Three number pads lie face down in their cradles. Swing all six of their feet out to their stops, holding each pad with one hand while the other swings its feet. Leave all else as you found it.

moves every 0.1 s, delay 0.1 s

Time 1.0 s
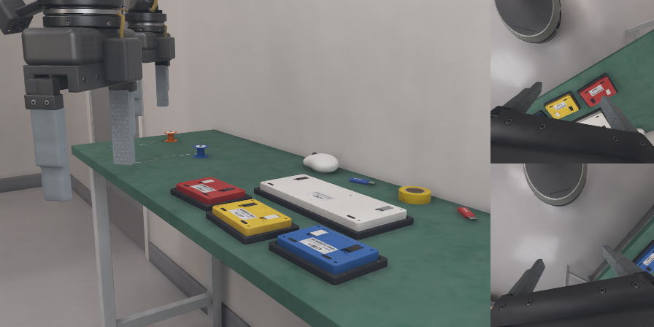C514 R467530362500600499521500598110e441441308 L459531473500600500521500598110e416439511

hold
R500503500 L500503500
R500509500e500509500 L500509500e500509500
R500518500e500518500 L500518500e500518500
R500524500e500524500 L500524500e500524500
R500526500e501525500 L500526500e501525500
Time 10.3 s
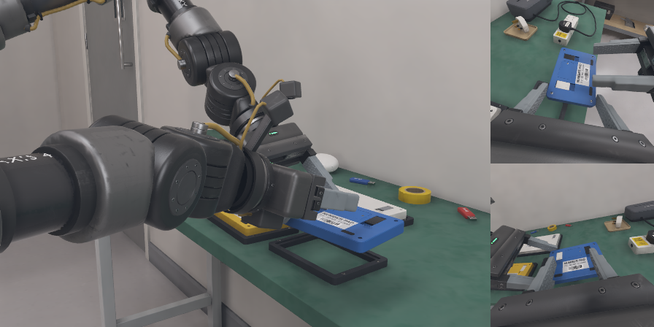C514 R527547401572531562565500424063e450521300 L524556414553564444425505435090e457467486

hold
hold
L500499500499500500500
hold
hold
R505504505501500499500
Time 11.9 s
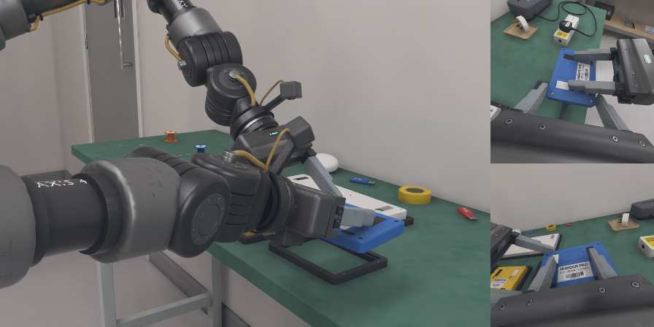C514 R534553408571529564567501426063e449524311 L524556415553564445426505433090e457468486

R504493503500500499500
R503490502
R502488502
R499490499501502499500
R495495495501503500500
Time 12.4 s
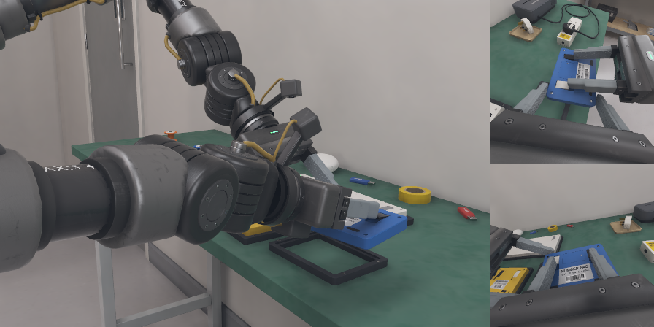C514 R535550408571529565568500426063e449522311 L524556415554564445426505433090e456467486

R494502494
R496508496500501500500
R500507500
R503500503
R503495504
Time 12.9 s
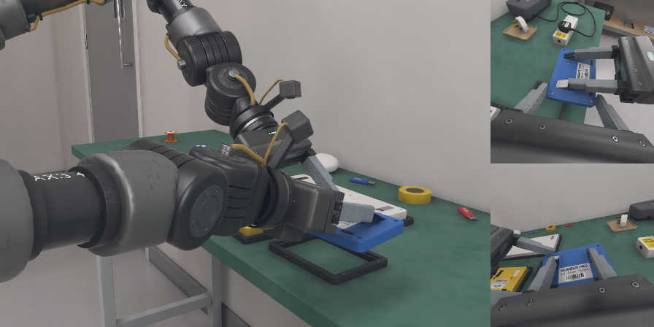C514 R533552407572529563566500425063e449524310 L524556414552564444424504435090e456468487

R503492503499500501500
R504492504498500502500
R506492505497500503500
R506494505496500505500
R506496505496500505500
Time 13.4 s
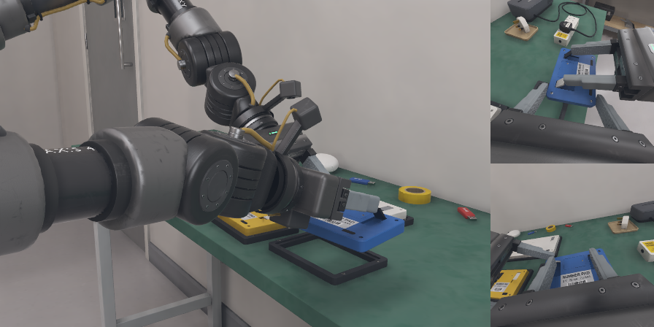C514 R536549409571534562566500425063e450518314 L524556414553564444425504434090e456468487

R506498505496500505500
R507500506496500504500
R507502506497499504500
R506503506497499503500
hold
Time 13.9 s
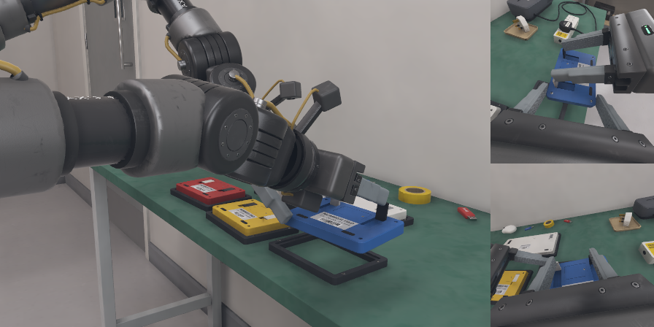C514 R539549412567543560567501425063e450513324 L524556414552564444425504434090e457468486

R500501500
R493499493502501498500
R486498487503502496500
R488497488503502497500
hold
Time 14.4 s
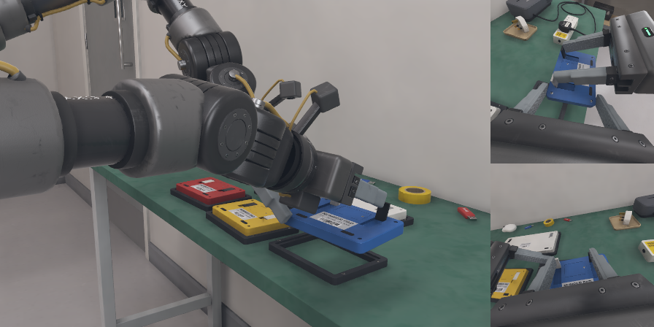C514 R536548409569541560566500424063e450515315 L524556414552564444424504435090e456468487

hold
hold
hold
hold
R499499498
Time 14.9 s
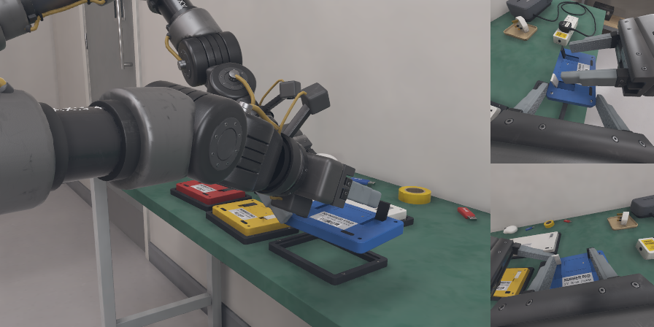C514 R535548408569540560565501424063e450515315 L524556414552564444424504435090e456468487

hold
hold
R500500500
hold
hold
R491497492500500499500 L500498505
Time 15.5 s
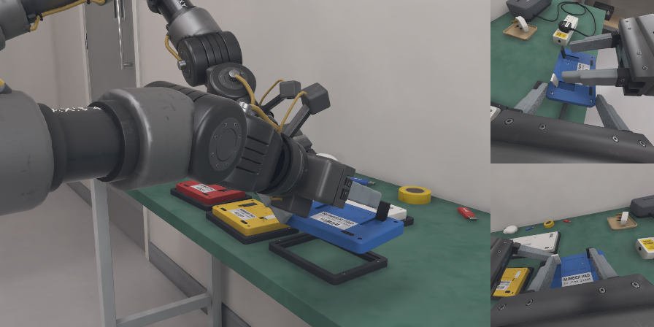C514 R535548408569540560565501424063e451516315 L524556414552564444424504435090e456468487

R481493484501500498500 L500497512500501500500
R472490475502501498500 L500495521499502500500
R466488472502500498500 L500495527499503500500
R464488469502500498500 L500497536498504500500
R464488469502500498500 L500502540498504501500
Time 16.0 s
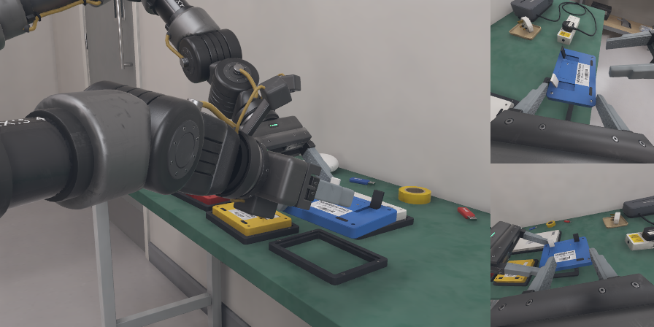C514 R521543396571536561565500424063e450517293 L524554425550563441422503438090e450469495

R463488469502500498500 L501515537498505501500
R464487470502500498500 L501527527499505501500
R469489472502500498500e488499462 L500533516
R474491477502500498500e490496470 L500529508499501500500
R480493484e492499479 L500521502
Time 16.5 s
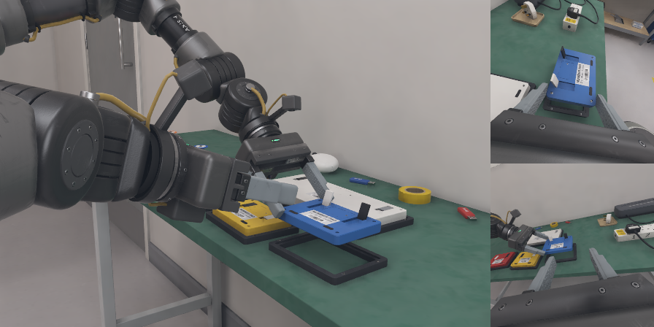C514 R505538381572531561565500424063e444516273 L524566438544563436418500443090e450479500

R486495490501499499500e494500486 L500513501
R493497495 L500506500
hold
hold
hold
L499499500
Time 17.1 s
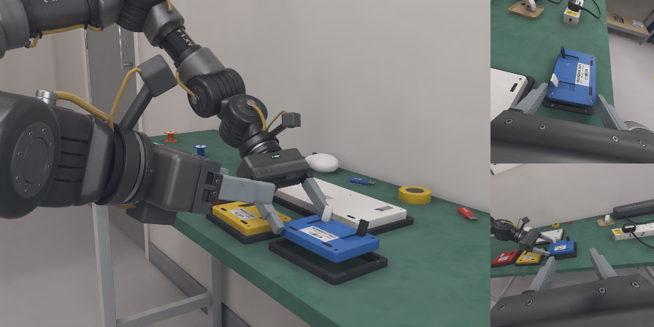C514 R501537379572530562565500424063e443516270 L524570438545563436418500443090e451481499

hold
L500501500503500499500
L500504501505500498500
L500505500505500497500
L499506499504500498500
L499504497
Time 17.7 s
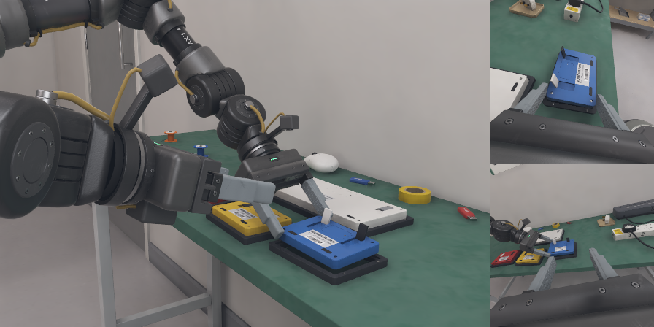C514 R501537379572530562565501424063e443516270 L524572438546566440418506443090e452480498

L499502496
L499503497497500501500
L499505499495500502500
L500505501494500502500
L500504501496500501500
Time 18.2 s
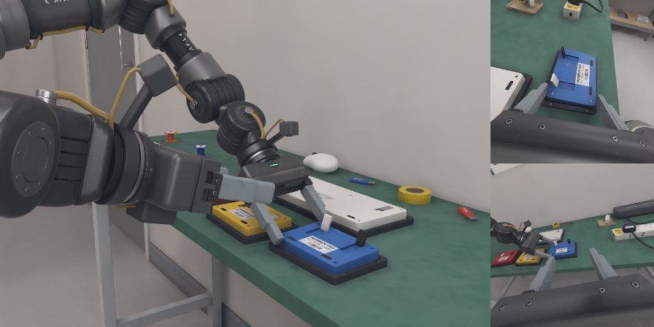C514 R501537379572530562565500424063e443516270 L524574437545563437418502443090e453483498

hold
L500500500500500500500
hold
hold
L500500500500500500512
hold
